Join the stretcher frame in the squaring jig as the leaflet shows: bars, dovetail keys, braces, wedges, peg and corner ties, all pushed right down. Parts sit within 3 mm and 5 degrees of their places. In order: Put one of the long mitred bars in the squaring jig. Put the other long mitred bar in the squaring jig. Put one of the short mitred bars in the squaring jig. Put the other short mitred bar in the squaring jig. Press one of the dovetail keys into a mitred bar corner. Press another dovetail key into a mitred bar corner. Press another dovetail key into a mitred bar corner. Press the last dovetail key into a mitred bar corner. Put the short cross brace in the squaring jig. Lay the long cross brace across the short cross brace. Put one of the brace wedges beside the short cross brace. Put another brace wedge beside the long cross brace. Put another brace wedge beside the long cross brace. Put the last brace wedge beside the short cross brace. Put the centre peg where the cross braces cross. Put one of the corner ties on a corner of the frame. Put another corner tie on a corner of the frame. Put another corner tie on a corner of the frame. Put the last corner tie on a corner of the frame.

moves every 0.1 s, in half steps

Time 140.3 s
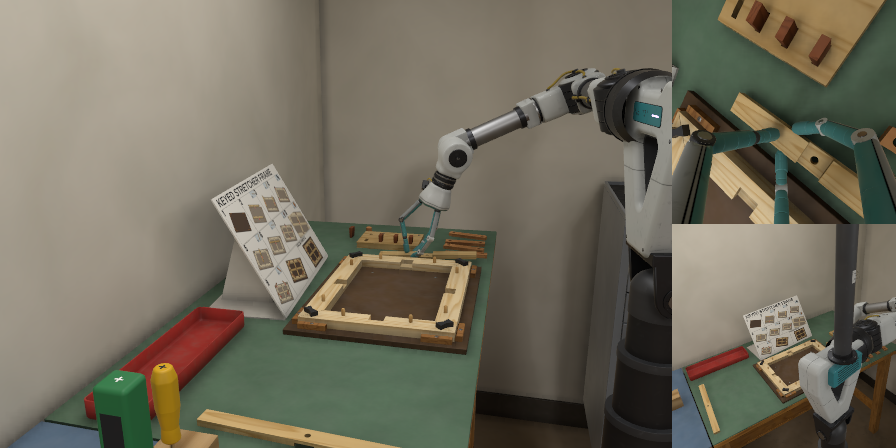C516 R552629646464593509590537477023t500488696i519507698m481507698e659524643

R502424498
R502418496
R500426496
R500450496
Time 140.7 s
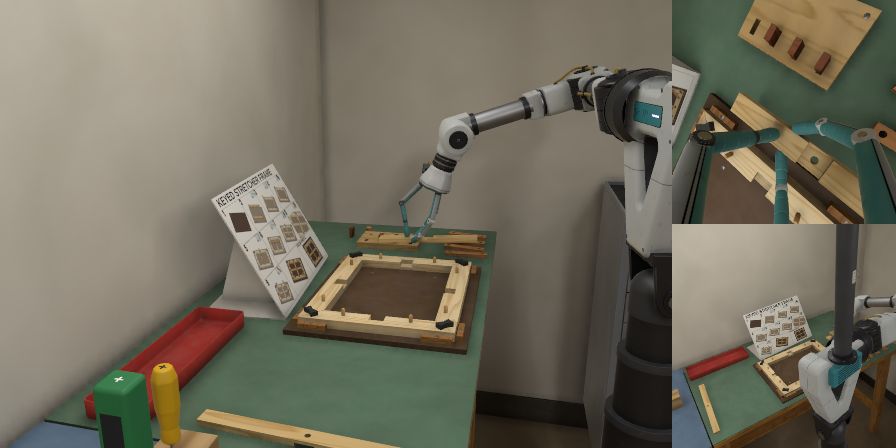C516 R552619646464593509590537477023t500488696i519507698m481507698e663523642

R500472496
hold
hold
hold
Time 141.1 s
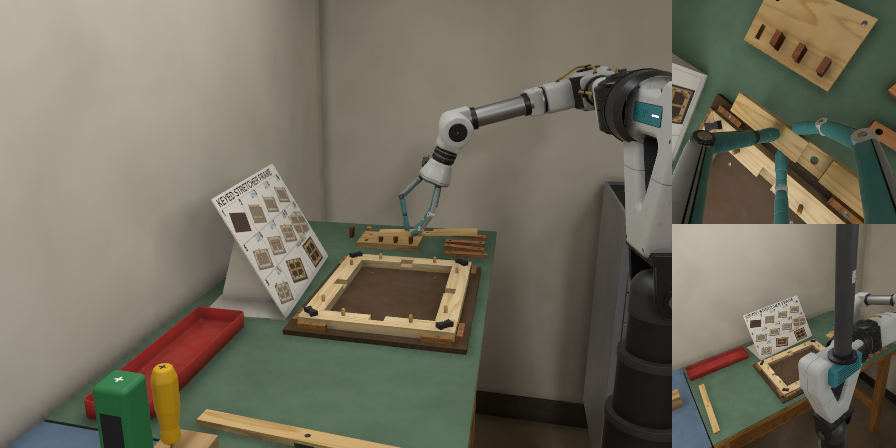C516 R552614646464593509590537477023t500488696i519507698m481507698e664522642

R496496483500500502500
R488498464498502502500
R476498435496502503500
R464498413494502503500
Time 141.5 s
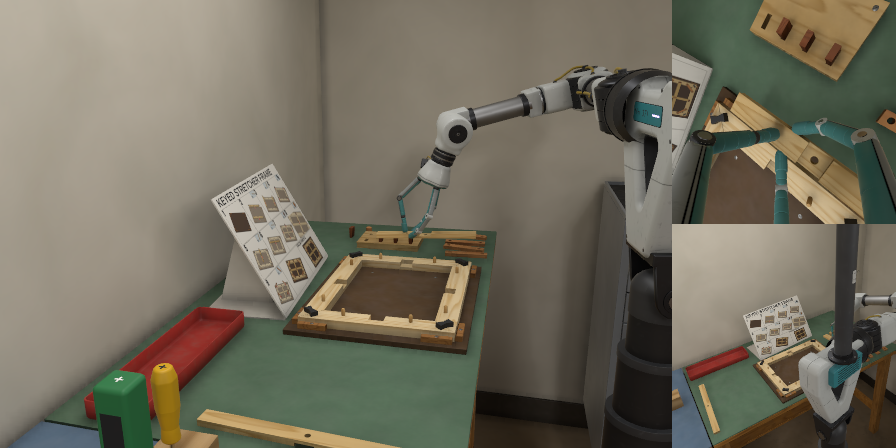C516 R549614639463592508589538476023t500488696i519507698m481507698e662523642

R455496392491502505500
R450496381489502505500
R449498377489502507500
R449498375489500507500
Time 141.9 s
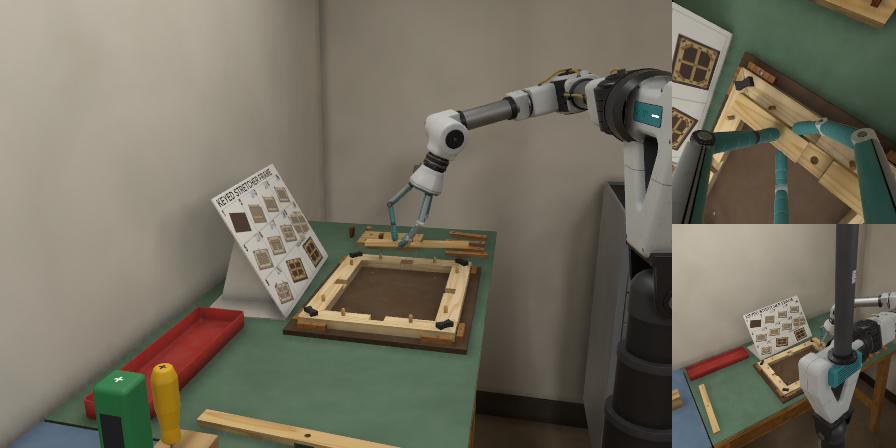C516 R540614620460592503588539472023t500488696i519507698m481507698e653525644

R451498375489500507500
R451498375489502507500
R451498375489502507500e414516497
R449498377489502507500e414512495
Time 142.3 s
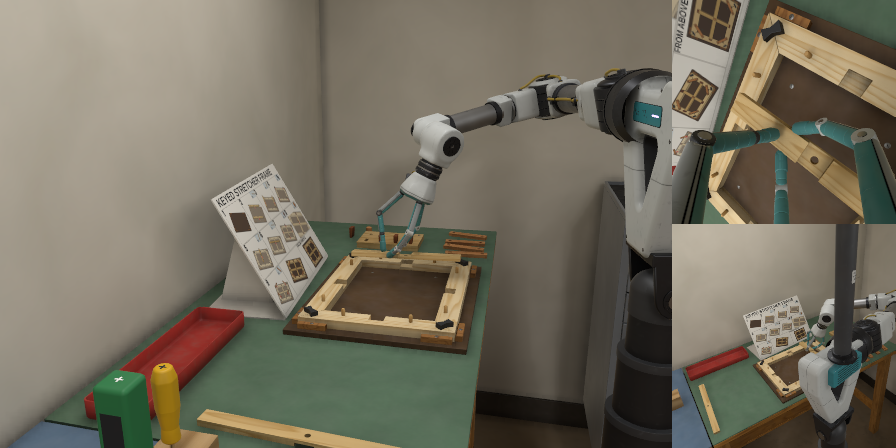C516 R532614601457590498586541470023t500488696i519507698m481507698e639528644

R454500385489502507500
R462508403491502505500
R475522428494500503500
R485534456
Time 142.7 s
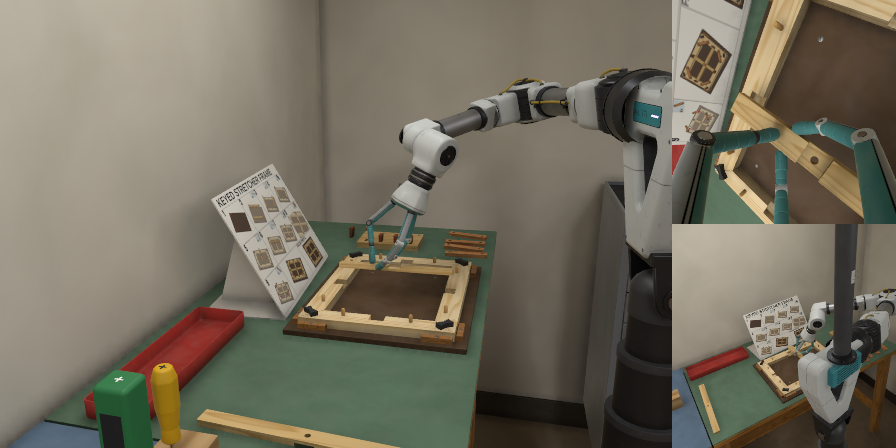C516 R525616584454589494585542467023t500488696i519507698m481507698e625530642

R495540479498500502500
R499536492
R502524496
hold
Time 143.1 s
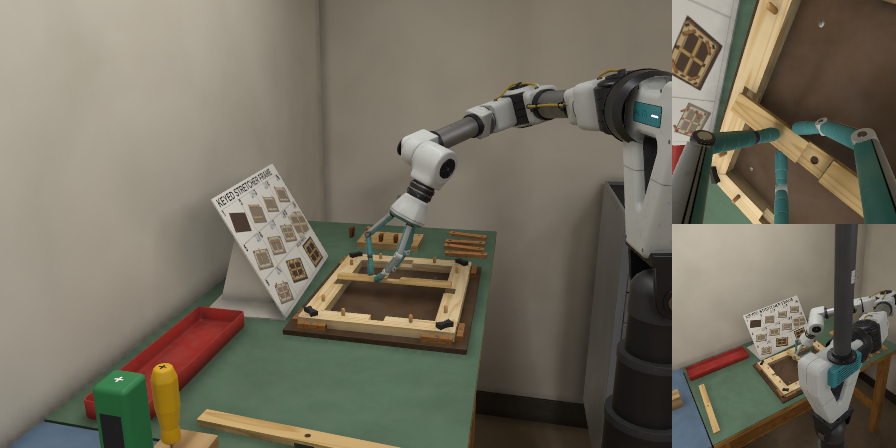C516 R524622582454588493584542466023t500488696i519507698m481507698e622532642

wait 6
R502498498
hold
hold
R502504498
R500508498502502502500
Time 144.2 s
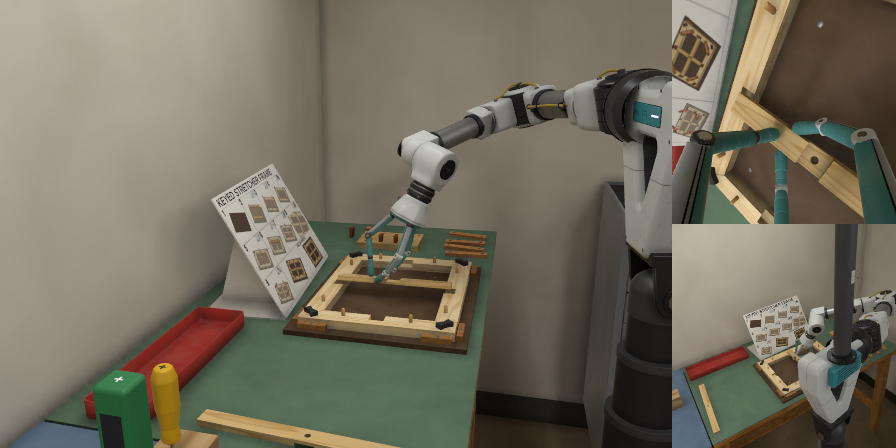C516 R524623582453588493584542466023t500488696i519507698m481507698e622532642

R502510500
R502508502502502500500
R503504504506500499500t500504499i491496498m510497498
R503504504511500495500t500505499
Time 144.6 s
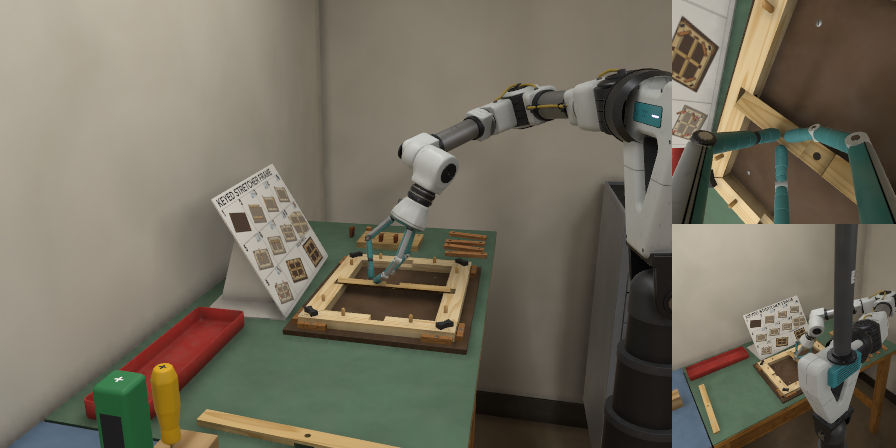C516 R524625582453588495584543466009t500489696i506503694m487504696e622533641

R502504500521500493500m511498498
R500504498521500493500
Rt500491504i511506505m500507503
Ri512507506m500508504
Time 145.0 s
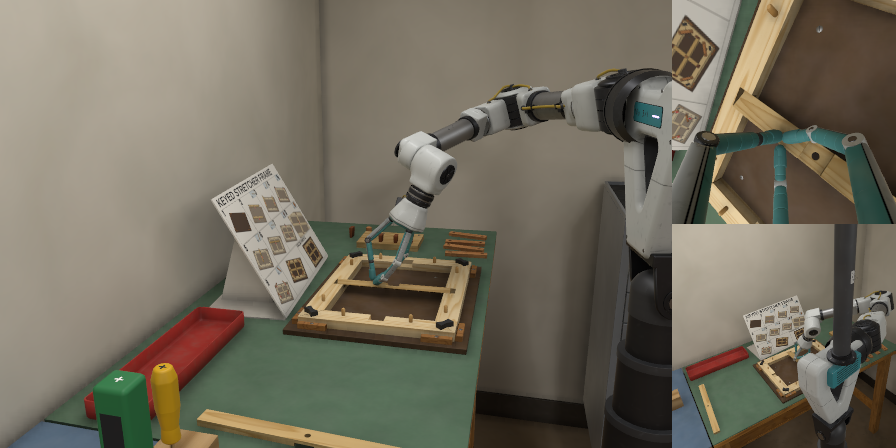C516 R524625582456590503585543471008t500490697i505502695m485503697e616533640

R503504504i513509506m500509504
Ri510509504
Ri508509504
R500498498500500500500m506503499
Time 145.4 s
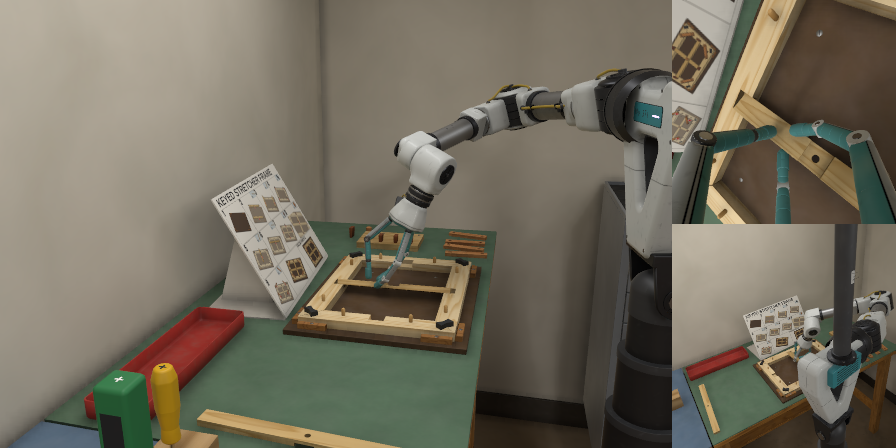C516 R524625583456590504585543471024t500483700i515506699m481510702e616533640

Ri505508503m507502498
Ri504508503m508502498
Ri503507502m507500498
R504502499i501507501m507500497
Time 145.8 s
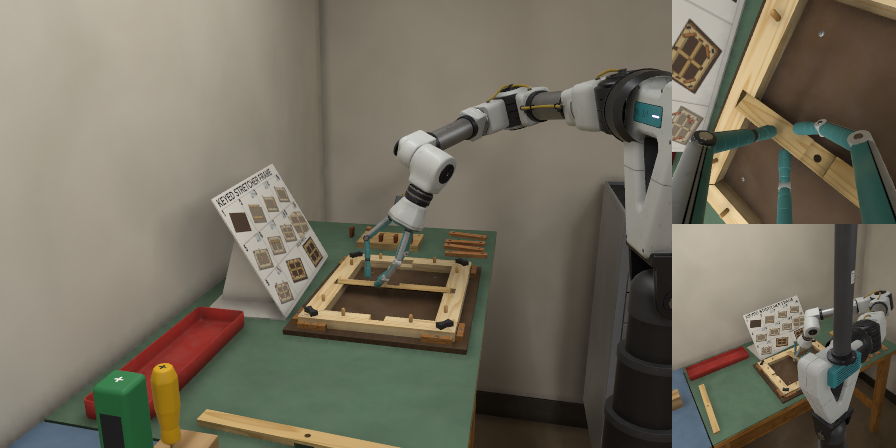C516 R523624583456589503585543471026t500483700i519509701m483511701e616533640

Rt500497500i502508501m505500497
Rt500492500i507511500m500504498
Rt500488500i510509499m494507498
Ri510506499m493508499
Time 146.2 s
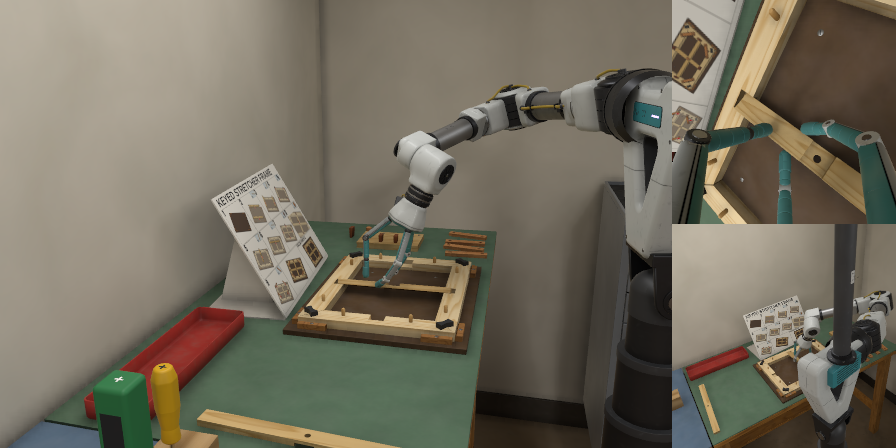C516 R523625583456590503585543471041t500475700i525519701m481514699e616533640

Rt500495500i503499499m493505500
Ri498496499m496500501
Ri496495499m498497501
R502498498492500501500
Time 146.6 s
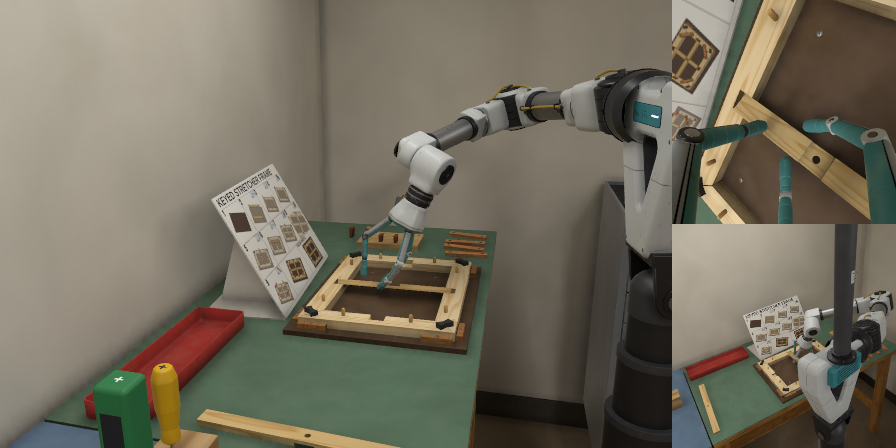C516 R524625583456590503585543471050t500470700i528517700m474518699e616533640

R502500502482498502500
R501504506469498502500
R501504508463498504500
R501506510459498505500
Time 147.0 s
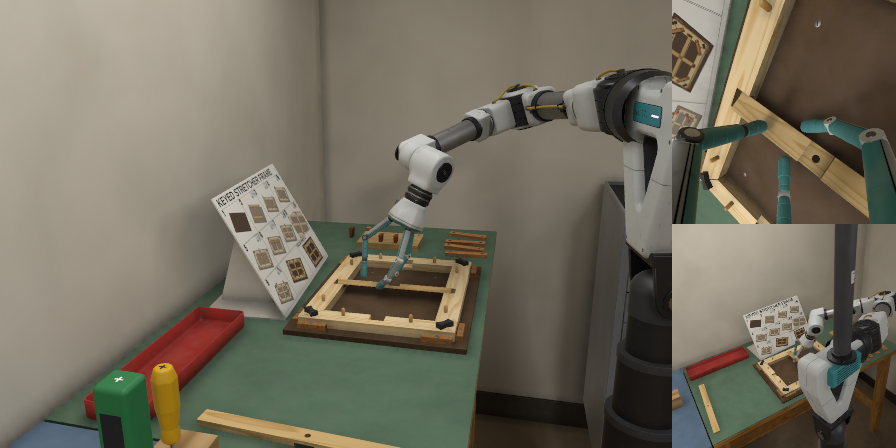C516 R524626583455589490585539466047t500470700i526515699m474515699e623533642

R501506510461498505500
R499504508467500506500
R499504506477500505500
hold
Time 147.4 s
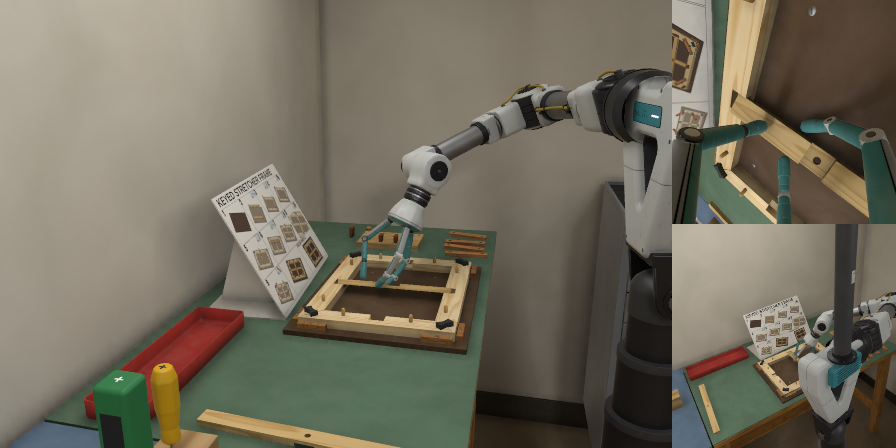C516 R523626583453585474585534459047t500470700i526515699m474515699e630533643

R502500498494500501500
hold
R502498496t500503500i498499500m502499500
Rt500509500i493496500m506496500
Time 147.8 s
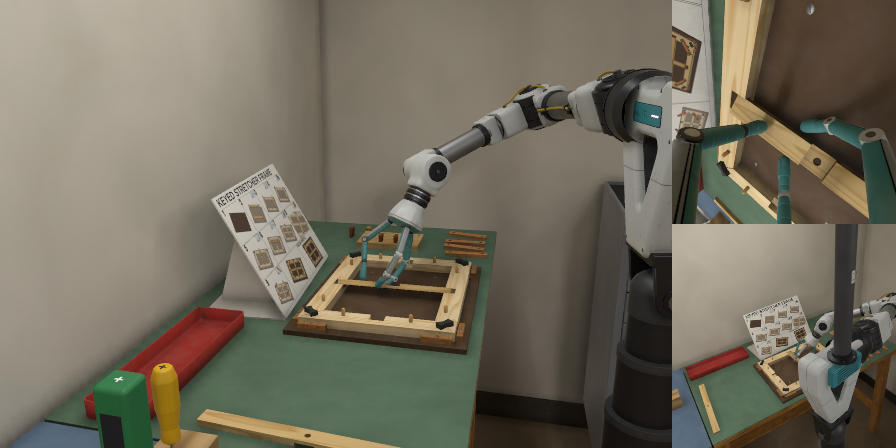C516 R523627584453583471584533458047t500470700i526515699m474515699e631534643

Rt500512500i490494500m510494500
Rt500505500i491495500m509494500
Ri499500500m501500500
Rt500505498i495497498m505498498
Rt500510497i489494496m511495496
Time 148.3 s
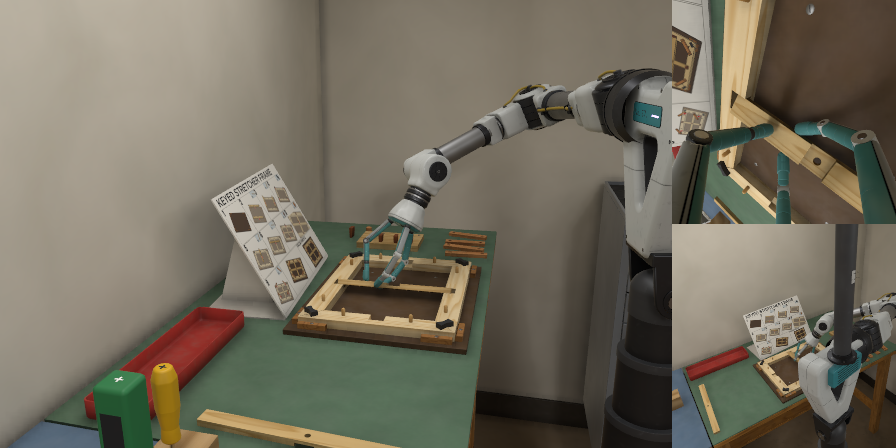C516 R523627584453583471584533458032t500479700i520511700m479511700e631534643

Rt500512496i485492495m515492495
hold
R502498496i486494495
R500494496
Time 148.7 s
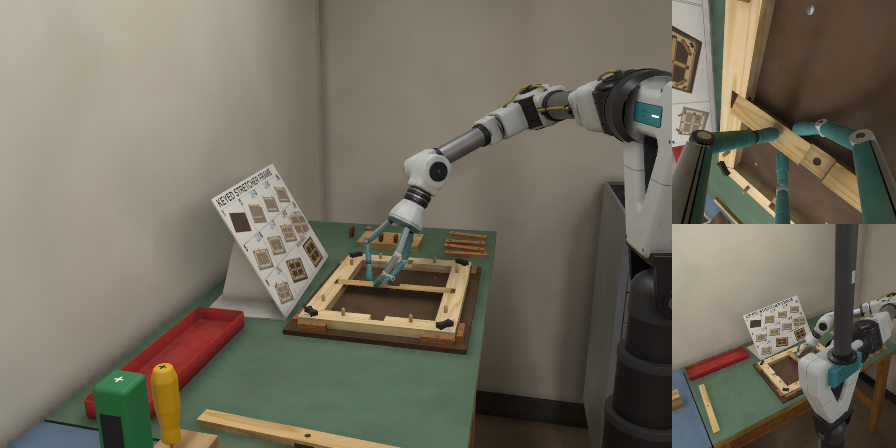C516 R523627584452583471584533458024t500487697i518508699m480509699e631533643

R500490496
R500484496
R503476494504500499500
R505472493510500499500
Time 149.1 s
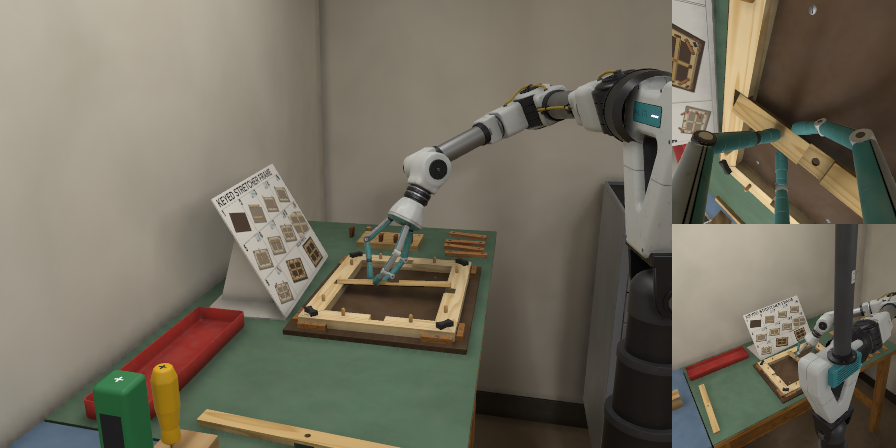C516 R523625583453583471584533458022t500489696i518507699m480508699e631533643

R506476487522502499500
R504482482532502498500t500497501i491499497m509498497
R504488482536504498500
R502488486532504500500t500499501i489498497m511498497
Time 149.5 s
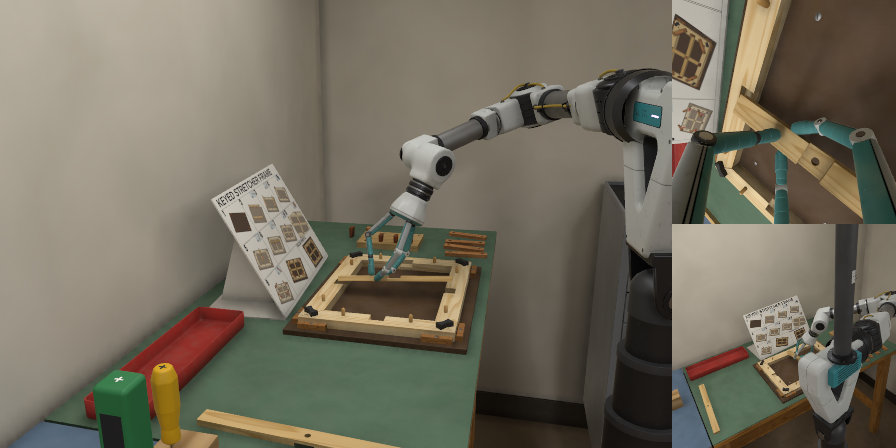C516 R524622582453587484584539463023t500488696i519506698m480508699e627532642

R503492492522502501500t500499501i490499498m510498498
hold
hold
hold
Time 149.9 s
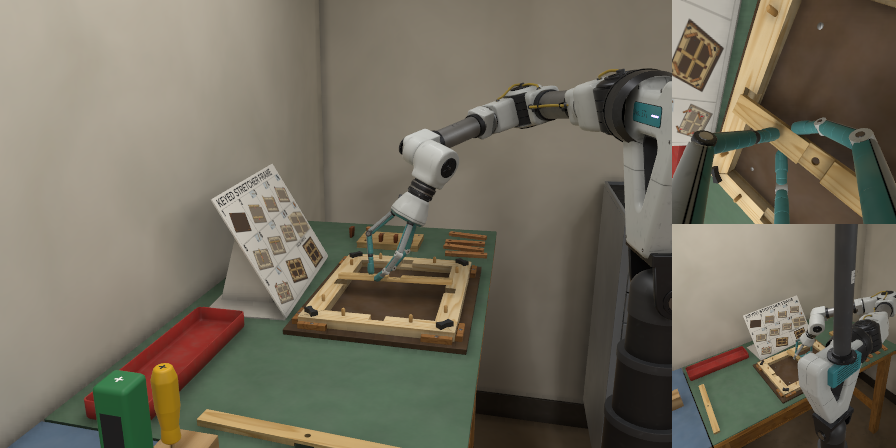C516 R524622582453588493584542466023t500488697i519506699m480508699e624533642

hold
R502504500500502502500
R502510502500504504500
R502514502
R500512502500502504500
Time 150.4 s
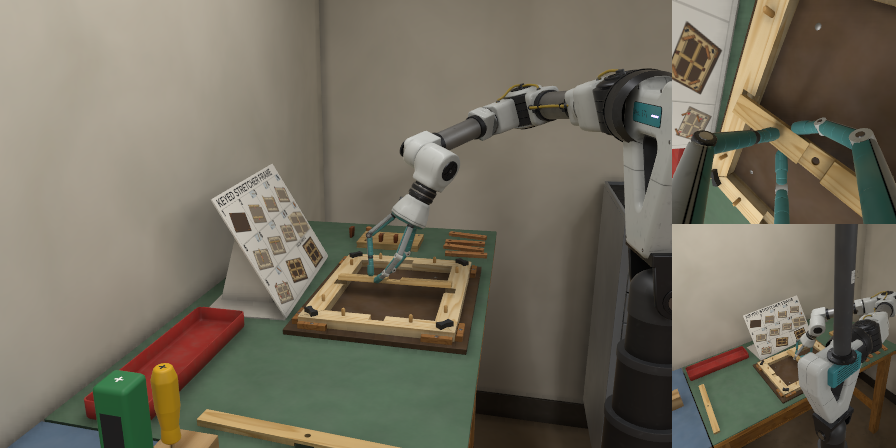C516 R524623583452587494583543465023t500487697i519506699m480508699e624533642

R500510500
R500510500
R502506498
hold
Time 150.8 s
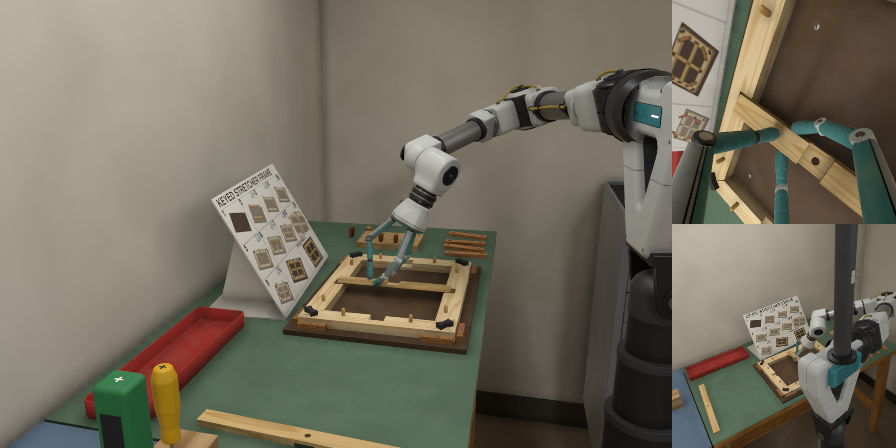C516 R523625583451587494582544464023t500487697i519506699m480508699e624534642

hold
hold
R503498494508502499500
R503498492514502498500e476498495
R501498490525502495500m510498497e457500491
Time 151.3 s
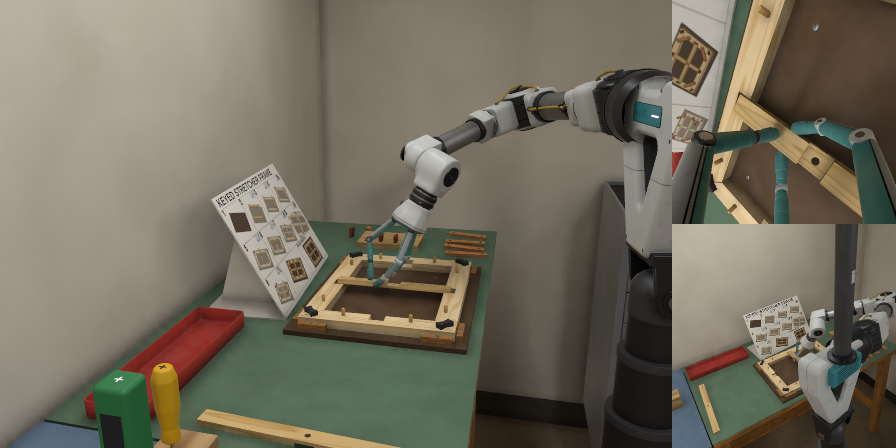C516 R524626583451587497582545465023t500487697i518506699m480508699e622534641

R499498488529500492500e443504485
R499500488527500491500e444506483
R499500490519500494500
hold
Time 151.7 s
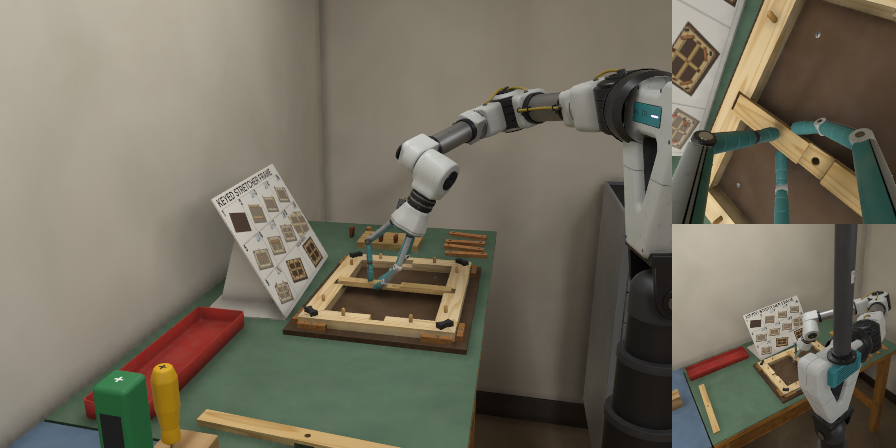C516 R523626583454589510584546472023t500487697i519506699m480508699e613534639

hold
R502498498502500500500
hold
hold
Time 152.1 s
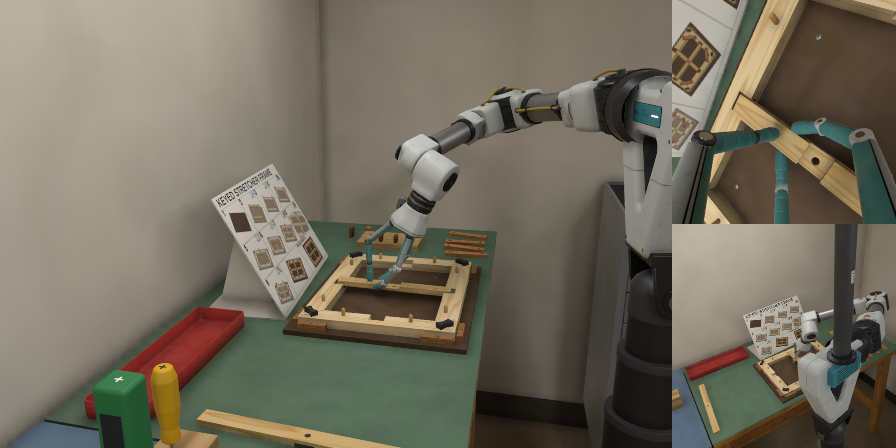C516 R523626583455588511584547473023t500487697i519506699m480508699e612535638

hold
R502500496
R502504496
R500508496
R500510498
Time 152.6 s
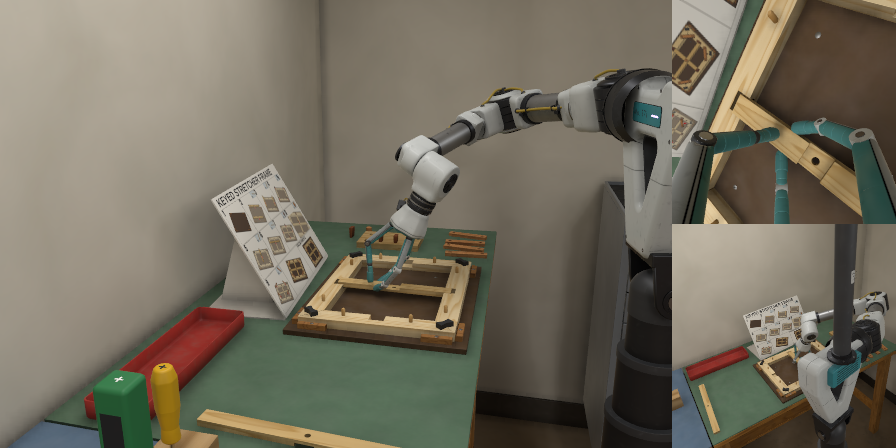C516 R523627583455588511584547473023t500487697i519506699m480508699e611535638

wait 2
Rt500501499
hold
Rt500502499i488498496m512497496
hold
Rt500501500i490499497m510498497
R498498500t500494501i496503499m505501499
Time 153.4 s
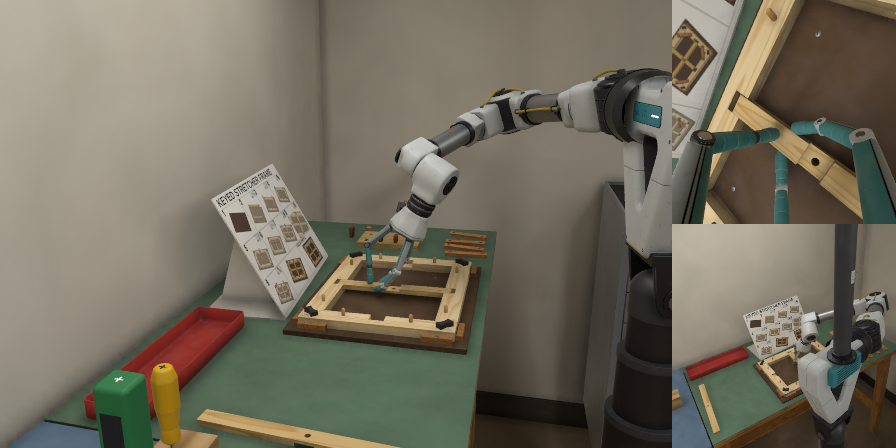C516 R523628583455588511584547473023t500487697i518506698m480508699e611535638

R496498500t500488503i502506501m499504501
Rt500484503i507509501m495507501
Ri508508502m494507501
Ri506504500
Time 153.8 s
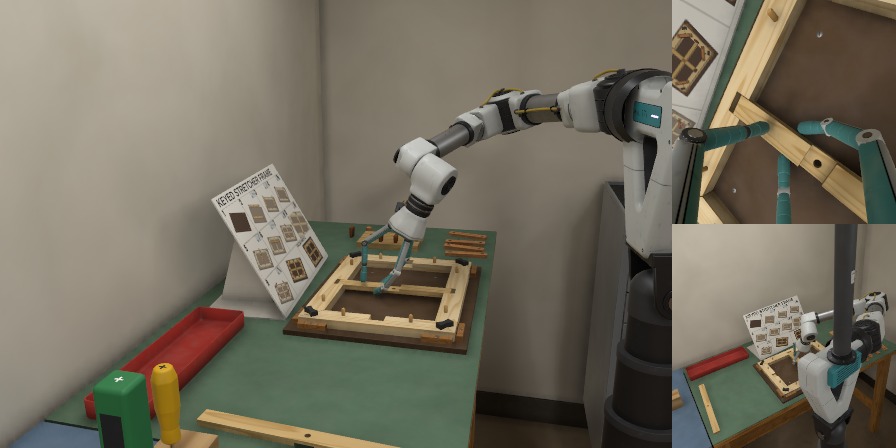C516 R523628583455588511584547473040t500473700i523513699m477513700e611535638

Ri502501500m498501500
Rm500499500
R502490498i499499500
R502474496
R504450497
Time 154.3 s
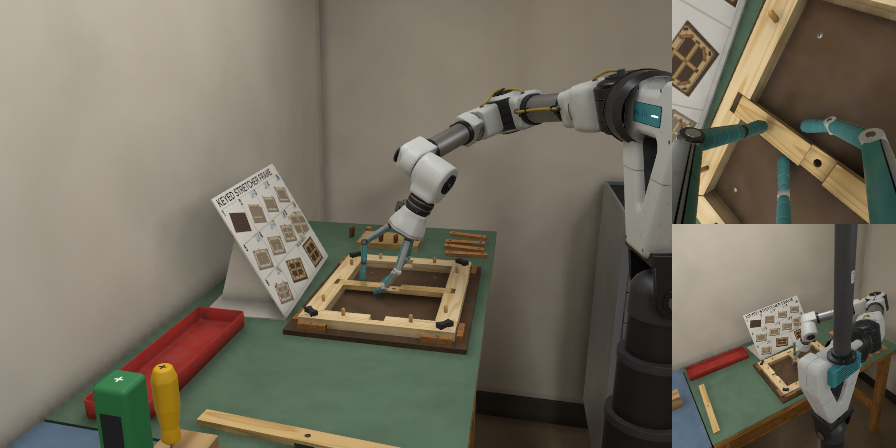C516 R523628583455588511584547473047t500471700i526515699m474515700e611535638

R504428497
R506422497
R504430497
R504452497
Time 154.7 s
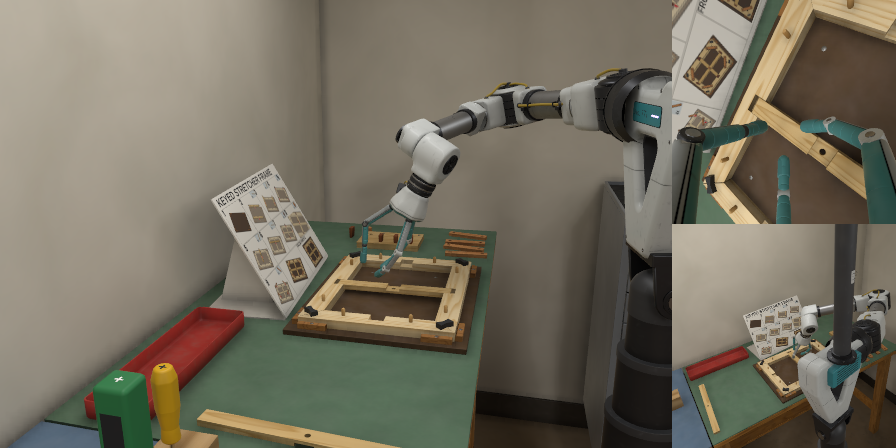C516 R523617583454588511584547473046t500471700i525515699m474515700e614532639

R502474496
hold
hold
hold
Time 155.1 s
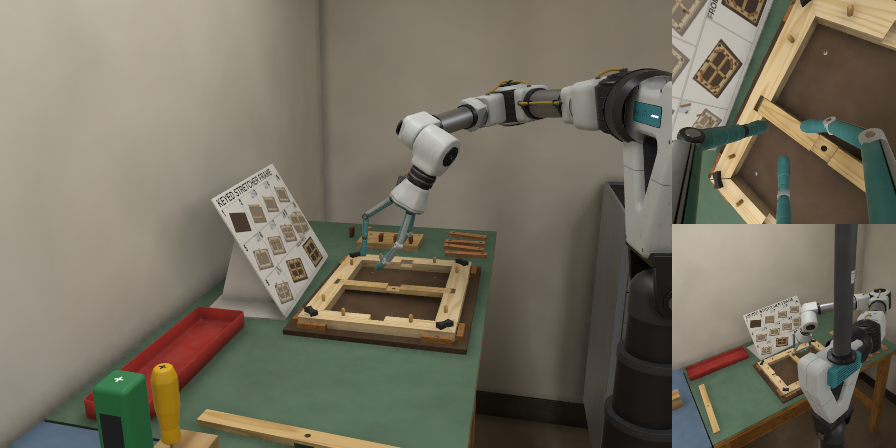C516 R523613583455588511584547473046t500471700i525515699m474515700e614531639

B501504500
B503517499
B506533499
B508545499
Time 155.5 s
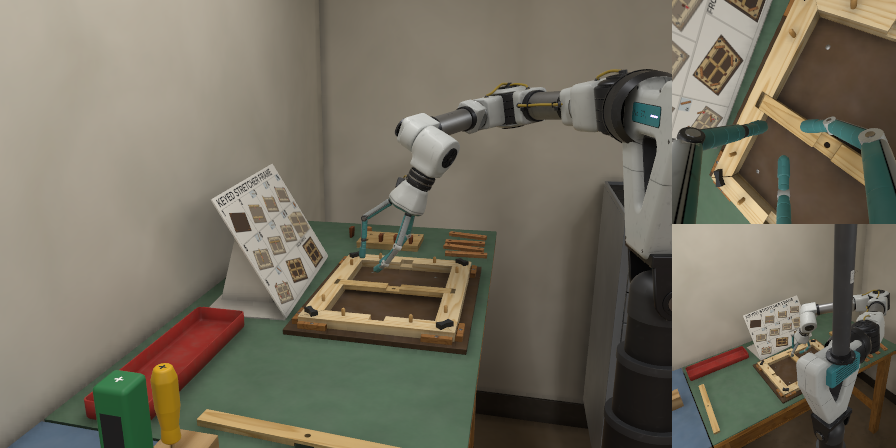C516 R522613579455588511584547472046t500471700i525515699m474515700e612531633

B508546499
B507537499
B504520499
hold
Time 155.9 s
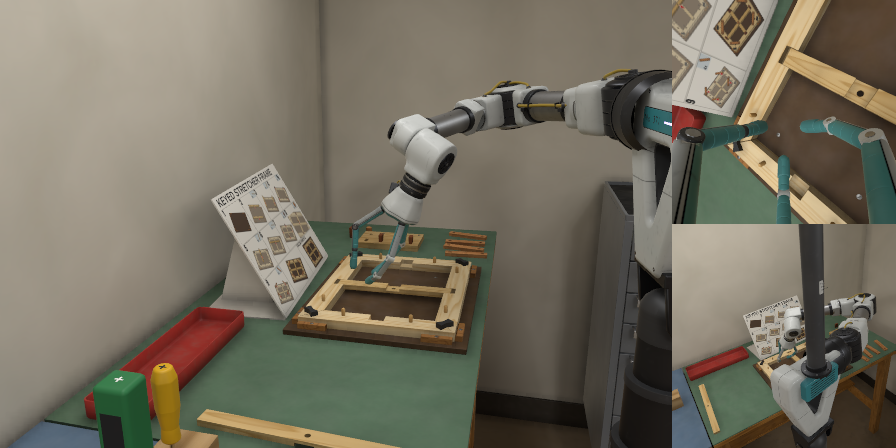C516 R517612559455588512584547473046t500471700i525515699m474515700e607531618

hold
hold
hold
hold
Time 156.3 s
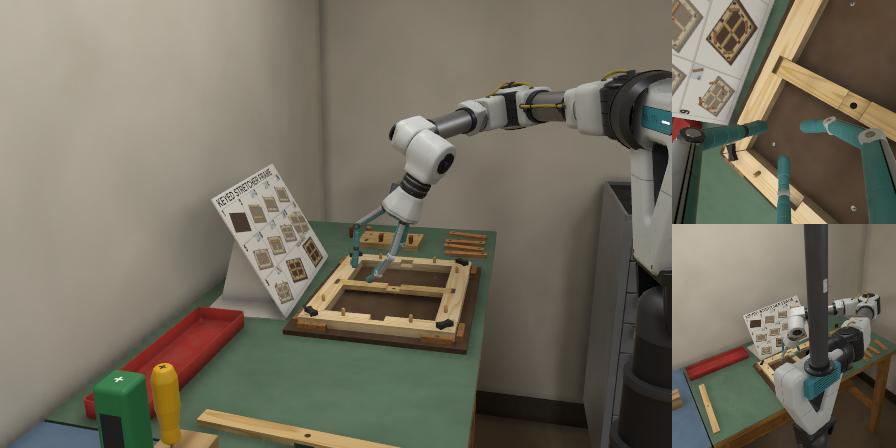C516 R518613565455588511584547472046t500471700i525515699m474515700e610531620

hold
hold
hold
hold
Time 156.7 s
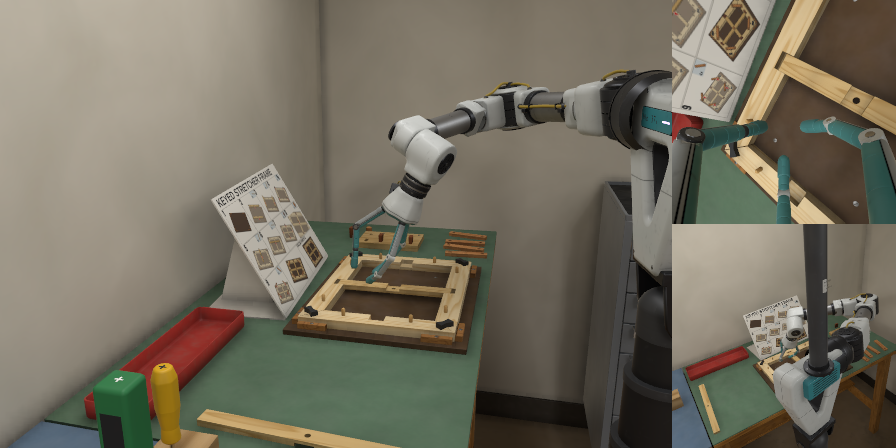C516 R518613562455588512584547472046t500471700i525515699m474515700e608531619

hold
R496498483t500499500i501501500 B500500500
R490498463t500497500i503502500m498502500
R478498431500500498500
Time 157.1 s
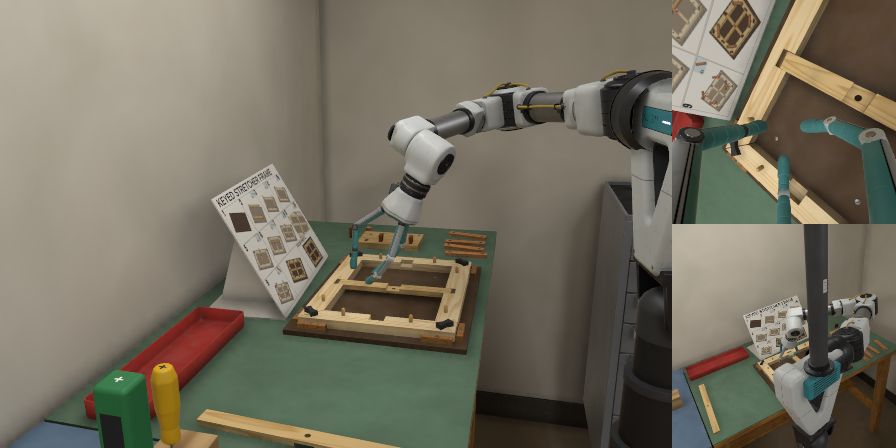C516 R517613560455588511584547472048t500470700i526515699m474515700e606531618

R471498408m498501500
R463498387500502496500
R460500376e381512433
R457500370500502496500
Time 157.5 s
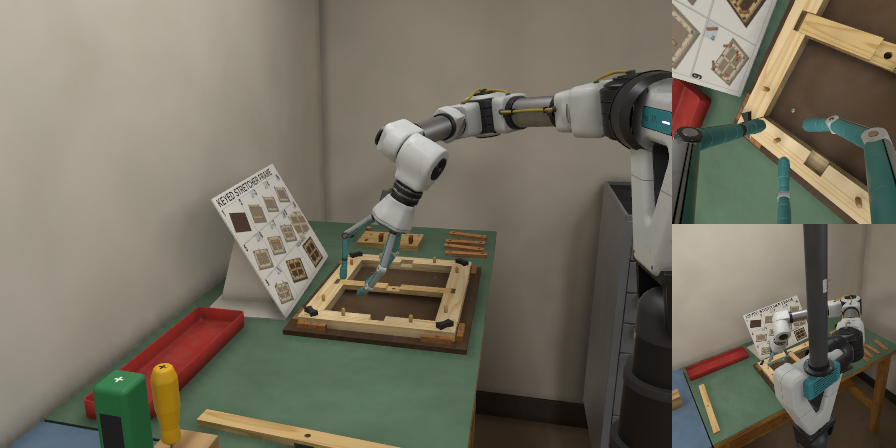C516 R512613546456589512585545472052t500468700i528516699m472516700e588534610

R457498370
R459500370
R459498370500502498500
R459500370
